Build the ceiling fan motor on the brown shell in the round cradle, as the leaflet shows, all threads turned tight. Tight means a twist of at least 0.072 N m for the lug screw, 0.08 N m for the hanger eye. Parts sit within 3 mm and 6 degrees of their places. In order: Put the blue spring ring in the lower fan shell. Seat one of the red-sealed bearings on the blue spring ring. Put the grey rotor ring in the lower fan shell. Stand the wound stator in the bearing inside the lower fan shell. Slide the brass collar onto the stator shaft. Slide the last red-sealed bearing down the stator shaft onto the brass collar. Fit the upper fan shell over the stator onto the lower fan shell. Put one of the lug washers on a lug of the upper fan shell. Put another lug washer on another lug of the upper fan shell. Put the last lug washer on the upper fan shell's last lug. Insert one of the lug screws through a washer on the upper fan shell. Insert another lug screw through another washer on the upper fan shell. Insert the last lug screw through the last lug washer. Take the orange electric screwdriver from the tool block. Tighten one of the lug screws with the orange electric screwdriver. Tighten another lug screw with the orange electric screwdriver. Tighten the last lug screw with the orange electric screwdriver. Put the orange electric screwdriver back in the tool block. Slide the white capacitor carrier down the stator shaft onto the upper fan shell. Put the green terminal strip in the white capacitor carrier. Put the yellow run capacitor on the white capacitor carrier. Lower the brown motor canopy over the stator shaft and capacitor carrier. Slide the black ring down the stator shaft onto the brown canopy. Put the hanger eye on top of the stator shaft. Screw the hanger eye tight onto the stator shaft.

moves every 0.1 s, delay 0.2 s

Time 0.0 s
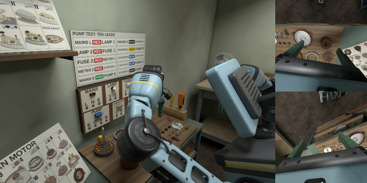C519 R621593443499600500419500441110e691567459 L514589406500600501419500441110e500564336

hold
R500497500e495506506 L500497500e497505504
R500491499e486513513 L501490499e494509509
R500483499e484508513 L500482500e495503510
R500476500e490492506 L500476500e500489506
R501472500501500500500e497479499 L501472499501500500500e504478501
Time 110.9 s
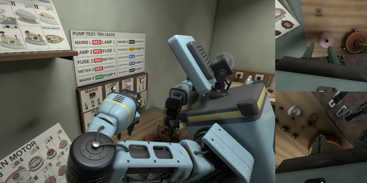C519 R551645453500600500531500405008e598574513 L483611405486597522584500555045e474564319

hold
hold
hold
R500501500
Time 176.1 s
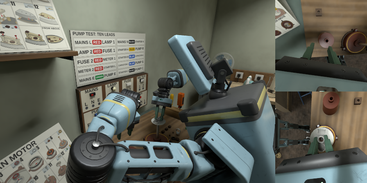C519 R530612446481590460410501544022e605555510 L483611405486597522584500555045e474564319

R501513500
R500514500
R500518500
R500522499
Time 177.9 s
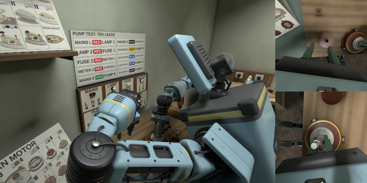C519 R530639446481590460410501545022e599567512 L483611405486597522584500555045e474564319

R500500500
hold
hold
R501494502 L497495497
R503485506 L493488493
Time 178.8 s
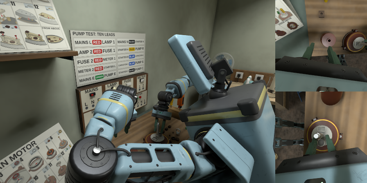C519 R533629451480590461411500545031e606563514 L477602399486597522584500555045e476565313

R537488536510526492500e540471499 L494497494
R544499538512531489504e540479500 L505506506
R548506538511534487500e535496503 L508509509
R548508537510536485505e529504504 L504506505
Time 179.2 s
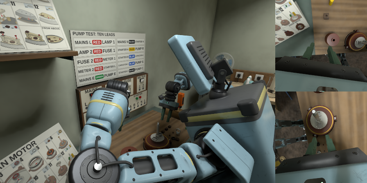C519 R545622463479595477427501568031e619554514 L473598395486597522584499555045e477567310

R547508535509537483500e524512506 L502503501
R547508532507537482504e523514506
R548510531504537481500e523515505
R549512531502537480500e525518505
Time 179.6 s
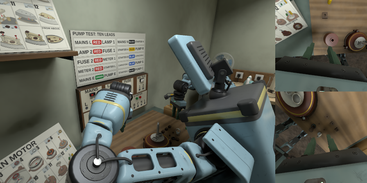C519 R568626480498600498479501598042e636557517 L475601397486597522584500555045e476567311

R548517530500535481500e527521504 L500500501
R545523526498533483500
R533532517496528486500
R518539508496521489500
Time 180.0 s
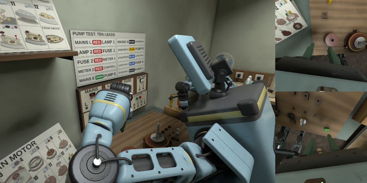C519 R585631491520598494525501597042e645563518 L475601397486597522584500555045e476567311

R507534503498512493500
R502524501500505497500
R500513500
R500507500
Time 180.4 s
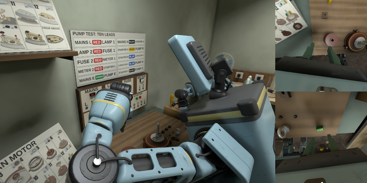C519 R592646495530594483550500587042e648572520 L475601397486597522584500555045e476567311

R500503500
hold
hold
hold
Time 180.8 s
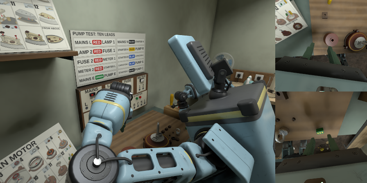C519 R592648495530594483550500587042e648573520 L475601397486597522584500555045e476567311

R500503500
R499507501
R499511501
R499512500
R499509500
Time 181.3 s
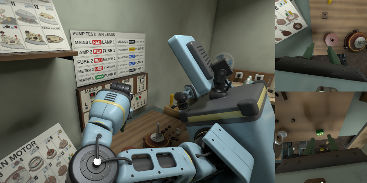C519 R592650495530594483550500587042e647574520 L475601397486597522584500555045e476567311

R500507500
R500505500
hold
hold
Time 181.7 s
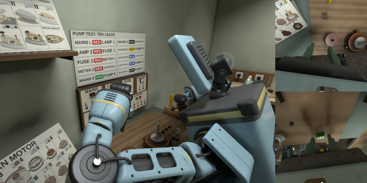C519 R592654495530594483550500587042e646575521 L475601397486597522584500555045e476567311

R500500500500500500460
R500500500500500500460
R500500500500500500465
hold
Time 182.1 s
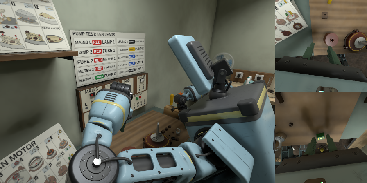C519 R592654495530594483550500587026e646575521 L475601397486597522584500555045e476567311

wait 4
R500493500
R499482499500499500500
R496465497500495500500
R491452494500490500500
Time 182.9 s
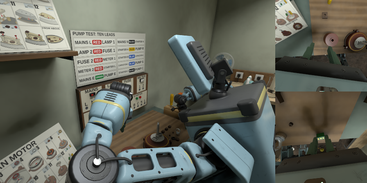C519 R592652495530594483550500587025e647574520 L475601397486597522584500555045e476567311

R479450485500486500500e477473497
R469455475499484499500e460469496
R462459469499483499500e448469492
R459461467500481500500
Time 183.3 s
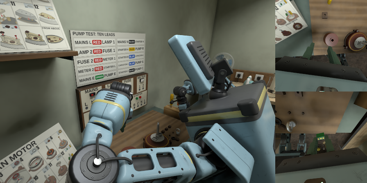C519 R586633490532594488535500594025e638564519 L476601397486597522584500555045e476567311

R459464466500480500500
R459465465499480500500
R458466465499479500500
R458467466500478501500e450478469
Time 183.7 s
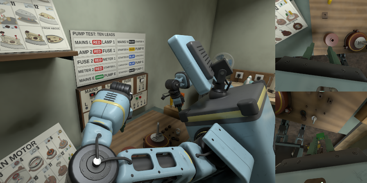C519 R571618478534594497511499599025e620555515 L475601397486597522584500555045e476567311

R457468465500478501500
R456471464500479500500
R454476463500478500500
R454484463500479500500
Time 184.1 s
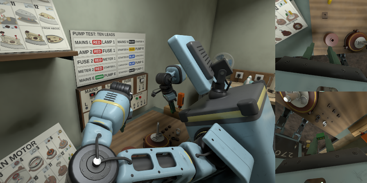C519 R553604463533594508479500598025e598546502 L475601397486597522584500555045e476567311

R456503464500480500500e458504459
R462524469500481501500
R476545482500482501500
R490559494499483501500
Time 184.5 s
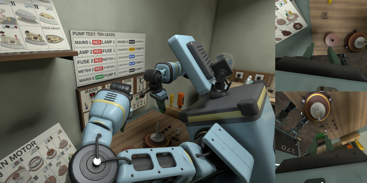C519 R531599445530594519446500584025e574547481 L475601397486597522584500555045e476567311

R498561501499486501500
R500556501500488501500
R500541500500493500500e494517501
R500527500500497500500
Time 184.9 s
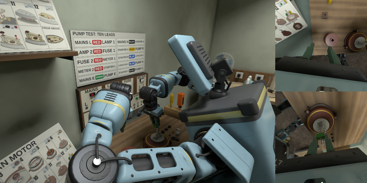C519 R527623442524594524428500570025e568559482 L475601397486597522584500555045e476567311

R500515500
R500509501
hold
R500501500
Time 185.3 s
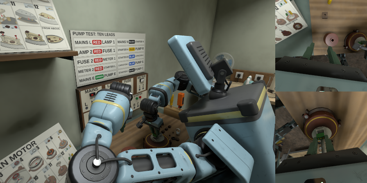C519 R527633442523594526425500566025e567563481 L475601397486597522584500555045e476567311

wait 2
R500500500
R500502500
R500504500500499500500
R500505500
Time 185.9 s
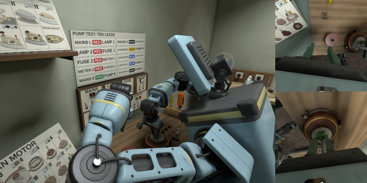C519 R527634442522594526425500566025e567563481 L475601397486597522584500555045e476567311

R500505500500499500500
R500503501500499500500
R501502501
hold
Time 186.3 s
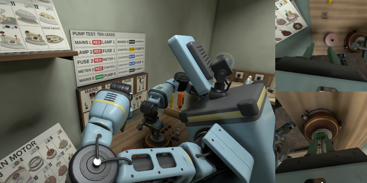C519 R527636442522594526424500565025e566564481 L475601397486597522584500555045e476567311

R501501501
R500502500
R500503500
R499504500
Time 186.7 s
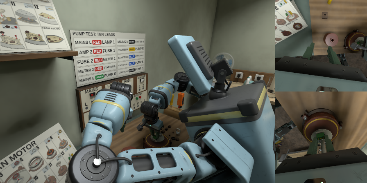C519 R527636443522594526424500565025e566564482 L475601397486597522584500555045e476567311

R500500500
hold
hold
hold
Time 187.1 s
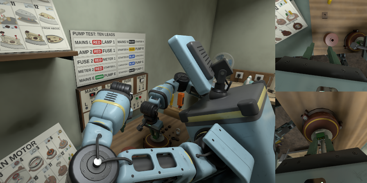C519 R527636442522594526424500565025e566564482 L475601397486597522584500555045e476567311

hold
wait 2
R499501501
hold
R499501500
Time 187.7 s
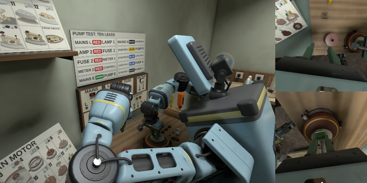C519 R527636443522594526424500565025e566564482 L475601397486597522584500555045e476567311

R499501499
R500500498
R501500499
R501500499
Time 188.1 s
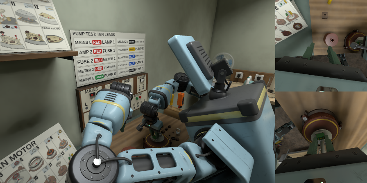C519 R527637442522594526424500565025e566565481 L475601397486597522584500555045e476567311

R501501500
R501501501
hold
R500500501
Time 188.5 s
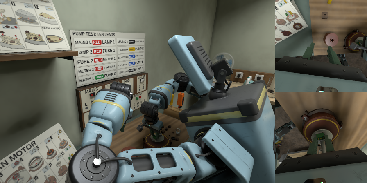C519 R527637442522594526424500565025e566565482 L475601397486597522584500555045e476567311

R500500501
R499500501
R499501500
hold
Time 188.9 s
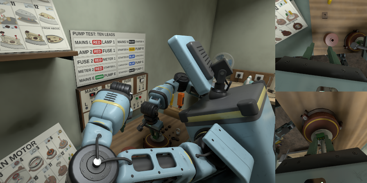C519 R527637443522594526424500565025e566565482 L475601397486597522584500555045e476567311

R500502499
hold
hold
hold
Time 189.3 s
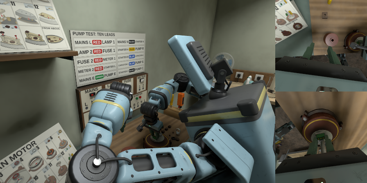C519 R527638442522594526424500565025e566565482 L475601397486597522584500555045e476567311

R500501500
R500502500500500500510
R500502500500500500508
hold
hold
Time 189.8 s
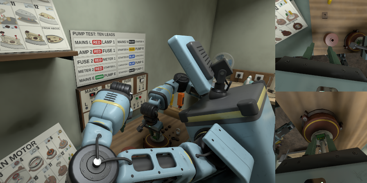C519 R527638442522594526424500565035e566565482 L475601397486597522584500555045e476567311

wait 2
R499493498
R497484495500501501500
R493470491498506502500
R490458488496512504500 L500499500
